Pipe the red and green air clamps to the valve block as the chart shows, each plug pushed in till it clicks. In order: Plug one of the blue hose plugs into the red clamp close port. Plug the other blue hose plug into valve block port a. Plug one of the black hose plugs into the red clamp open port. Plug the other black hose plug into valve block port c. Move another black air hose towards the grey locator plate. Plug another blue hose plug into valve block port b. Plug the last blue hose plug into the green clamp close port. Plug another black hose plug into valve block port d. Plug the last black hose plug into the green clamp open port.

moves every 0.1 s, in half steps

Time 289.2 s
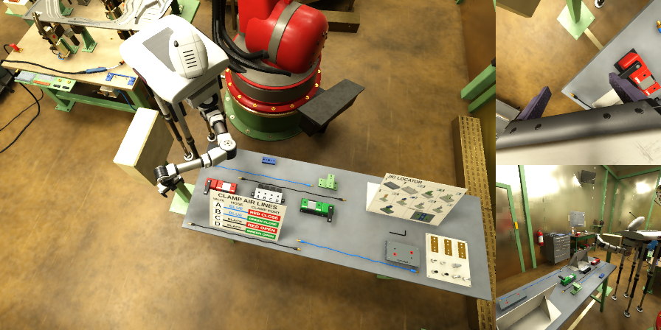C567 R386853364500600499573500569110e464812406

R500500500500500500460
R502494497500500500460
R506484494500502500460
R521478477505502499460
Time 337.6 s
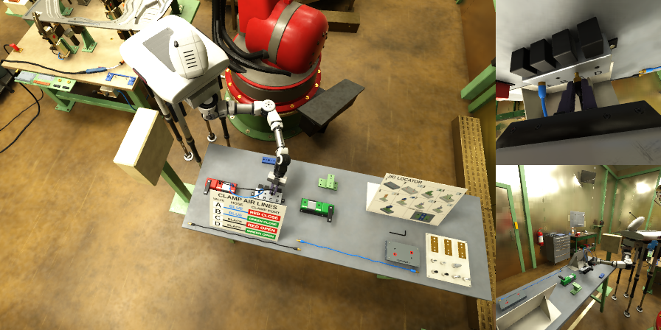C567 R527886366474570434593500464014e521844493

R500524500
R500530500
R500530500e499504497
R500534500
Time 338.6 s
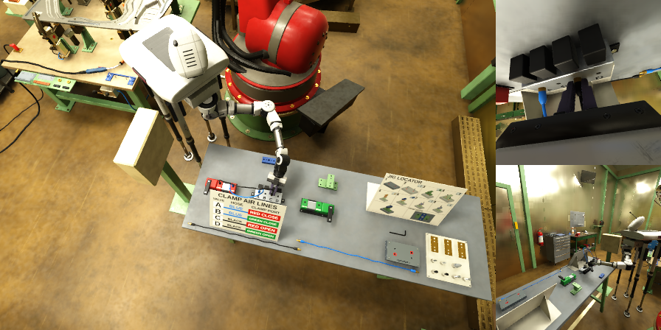C567 R527889366474569432593499464014e521846493

R500502500
R500500500
R500498500
hold
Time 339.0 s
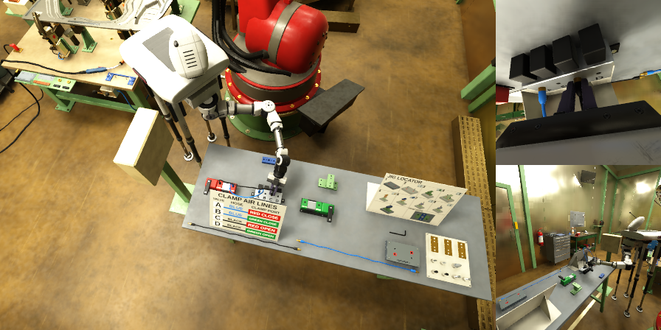C567 R527889366474570434593500464014e521845493

hold
R500498500500500500512
hold
hold
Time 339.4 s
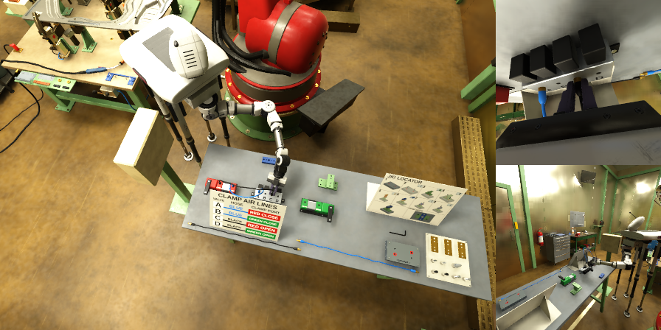C567 R527889366474571434593500464014e521845493

hold
hold
hold
R501496505
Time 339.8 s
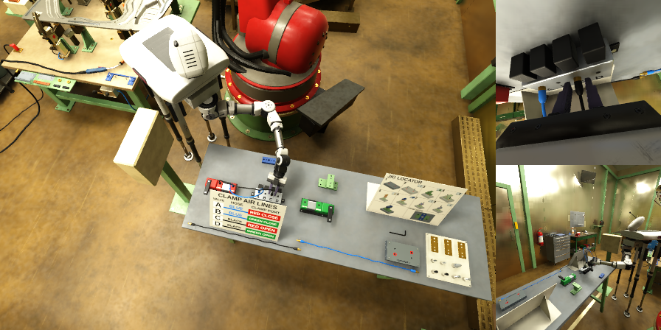C567 R527889366474571434593500464026e521845493

R505486515
R514470527505502499500
R520456540516508496500e502450508
R529450545527514490504
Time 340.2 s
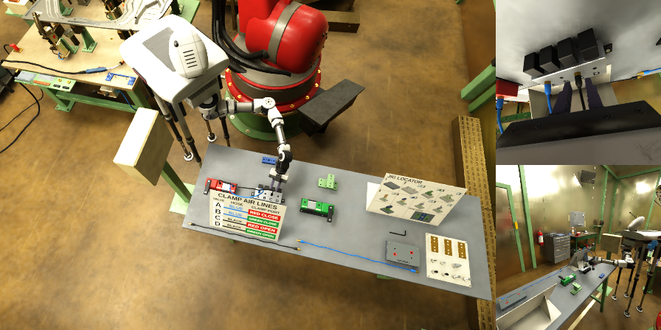C567 R530882373474576440592501461026e522840495

R535450542537520485500
R540452538541526478500
R544452536540530472500e493418442
R548452536535532469500e487422451
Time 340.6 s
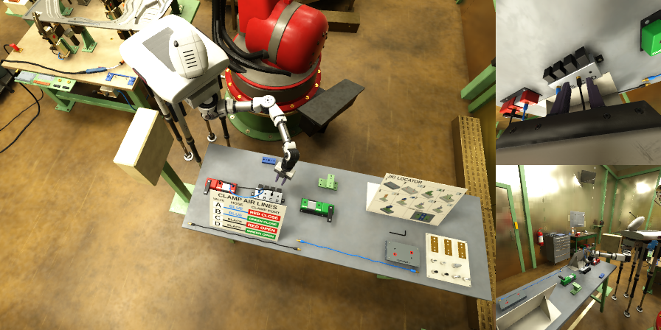C567 R539872381479592467583499445030e521824486

R553452536532532466500e484430456
R558452535529532464500e483438462
R563452535527532463500e483442466
R567450535529530464500
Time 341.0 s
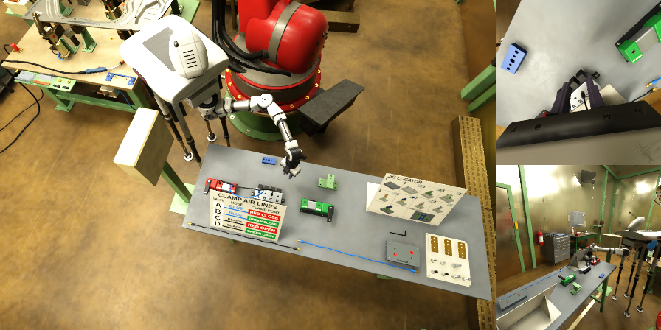C567 R551861388499599490567493426030e518811478

R570452535531528463500
R572452531535528465500
R572454531540524468500
R568454531544520473500e473472435
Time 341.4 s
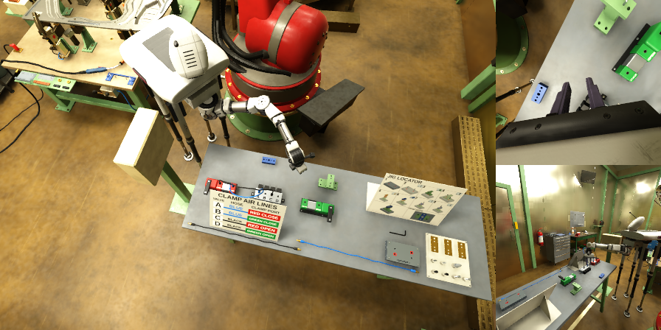C567 R565851395522597514552500414030e514803470

R563458528548518475500e472480430
R559460526548518478500e473490428
R553464525550516479500
R550464525551516481500
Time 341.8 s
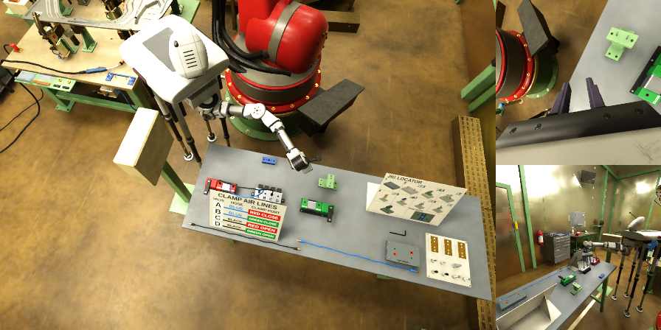C567 R577843401539582541543524413030e509801456

R548466521552516482500
R546468520551518484500
R542468520553518485500
R542468523552520487500
